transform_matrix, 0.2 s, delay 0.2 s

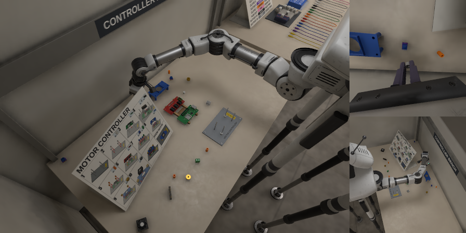R 851 260 63, 18 6 -98, -31 95 0, 11. Base. Camera 280 698 900, 33 -45 -83, -79 -62 2
matrix: -0.934 -0.306 0.185 0.851 -0.300 0.952 0.059 0.260 -0.194 0.000 -0.981 0.063; gripper: 0.011
base: 0.000 0.000 0.000

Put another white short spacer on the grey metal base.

matrix: -0.935 -0.306 0.178 0.789 -0.300 0.952 0.059 0.201 -0.188 0.002 -0.982 0.112; gripper: 0.000
